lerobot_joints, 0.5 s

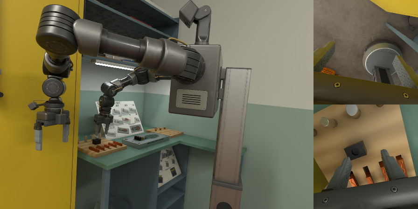R joints 90 5 -123 65 -59 3 -1, 643 -131 92, 17 -7 -98, -42 -91 -1, 56. L joints 102 45 -118 99 -69 5 143, 519 362 170, 0 0 -100, 0 -100 0, 110. Torso joints 867. Base. Camera -79 934 409, 32 -94 -9, -94 -33 8
{"right_j1.pos": 90.3, "right_j2.pos": 4.6, "right_j3.pos": -122.9, "right_j4.pos": 64.6, "right_j5.pos": -59.0, "right_j6.pos": 3.3, "right_j7.pos": -1.4, "right_grip.pos": 51, "left_j1.pos": 101.7, "left_j2.pos": 45.1, "left_j3.pos": -118.4, "left_j4.pos": 99.5, "left_j5.pos": -68.8, "left_j6.pos": 4.9, "left_j7.pos": 143.2, "left_grip.pos": 100, "t1.pos": 867.3, "forward.pos": 0.0, "left.pos": 0.0, "turn_left.pos": 0.0}

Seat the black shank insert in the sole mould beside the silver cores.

{"right_j1.pos": 90.0, "right_j2.pos": 1.0, "right_j3.pos": -125.2, "right_j4.pos": 59.3, "right_j5.pos": -56.2, "right_j6.pos": 5.3, "right_j7.pos": -9.9, "right_grip.pos": 51, "left_j1.pos": 101.7, "left_j2.pos": 45.2, "left_j3.pos": -118.4, "left_j4.pos": 99.4, "left_j5.pos": -68.8, "left_j6.pos": 4.9, "left_j7.pos": 143.2, "left_grip.pos": 100, "t1.pos": 867.2, "forward.pos": 0.0, "left.pos": 0.0, "turn_left.pos": 0.0}
